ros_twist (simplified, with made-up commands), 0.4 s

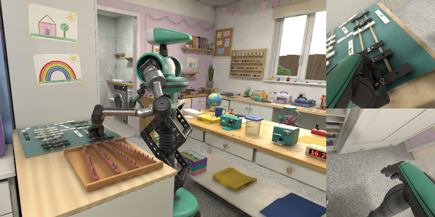R 316 -242 64, -24 -14 -96, 97 1 -24, 96, tips 15 -12 123, 21 106 124, 4 106 125, -13 107 122, -28 104 102. L 256 403 14, -11 -17 -98, -84 54 0, 7, tips 18 -30 107, 18 -62 108, 6 -44 68, -10 -40 60, -21 -40 55. Base. Camera -434 1376 442, 30 -93 -20, -95 -31 3

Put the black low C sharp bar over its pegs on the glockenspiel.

right_twist: {linear: {x: 0.000, y: 0.000, z: 0.000}, angular: {x: 0.00, y: 0.00, z: 0.00}}
right_gripper: {position: 0.096}
right_thumb: {thumb_x: 0.000, thumb_y: 0.000, thumb_z: 0.000}
right_index: {index_x: 0.000, index_y: 0.000, index_z: 0.000}
right_middle: {middle_x: 0.000, middle_y: 0.000, middle_z: 0.000}
right_ring: {ring_x: 0.000, ring_y: 0.000, ring_z: 0.000}
right_little: {little_x: 0.000, little_y: 0.000, little_z: 0.000}
left_twist: {linear: {x: -0.001, y: 0.002, z: 0.038}, angular: {x: 0.00, y: 0.00, z: 0.02}}
left_gripper: {position: 0.000}
left_thumb: {thumb_x: 0.000, thumb_y: 0.000, thumb_z: 0.000}
left_index: {index_x: 0.000, index_y: 0.000, index_z: 0.000}
left_middle: {middle_x: 0.000, middle_y: 0.000, middle_z: -0.008}
left_ring: {ring_x: 0.000, ring_y: -0.002, ring_z: -0.004}
left_little: {little_x: -0.001, little_y: -0.003, little_z: -0.006}
cmd_vel: {linear: {x: 0.000, y: 0.000}, angular: {z: 0.000}}
